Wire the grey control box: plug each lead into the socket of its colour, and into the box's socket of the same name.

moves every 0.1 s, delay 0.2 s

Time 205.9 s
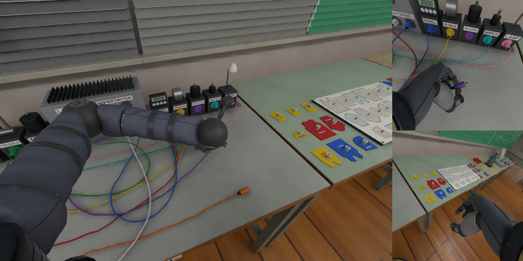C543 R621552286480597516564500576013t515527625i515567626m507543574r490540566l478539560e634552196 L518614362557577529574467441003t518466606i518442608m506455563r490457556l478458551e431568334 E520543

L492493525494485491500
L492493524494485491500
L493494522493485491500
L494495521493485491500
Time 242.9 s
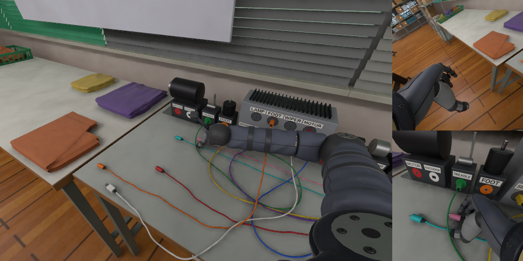C538 R505627393455585526549500587014t517527606i517567608m506543574r490540566l479539560e589578329 L369553262516597520578501437051t515498624i515408625m506457574r490460566l479461559e374552169 E469538

Ri500495500
Ri501495500
Rt500502500i501495500
Rt500502500i501495500
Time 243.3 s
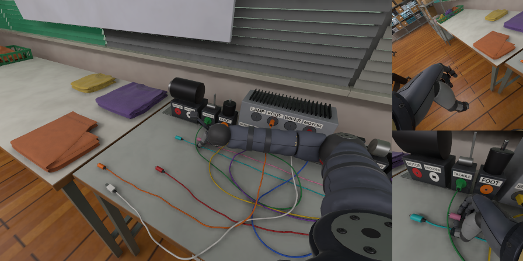C538 R505627393455585526549500587008t518530607i518563608m506543574r490540566l479539560e589578329 L369554262516597520578501437051t515498624i515408625m506457574r490460566l479461559e374552169 E469538

Rt500501500i501495500
Rt500504498i500495498
Rt501514493i502487492m500500497r500500497l500500498
Rt502522487i504480486
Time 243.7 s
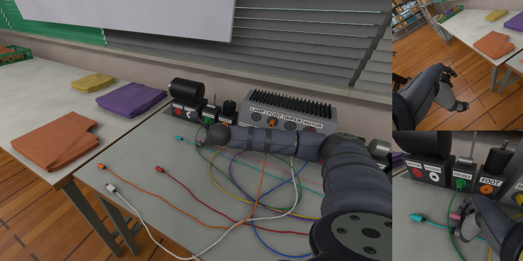C538 R505627393455585526549500587005t518531607i519558609m506543574r490540566l479539560e589578329 L369553262516597520578501437051t515498624i515408625m506457574r490460566l479461559e374552169 E469538

Rm500500497r500500497l501500497
Rt502518491i502483489m500500497r500500497
Rt501513494i502487493m500500497r500500497l501501497
Rm500500497r500500497
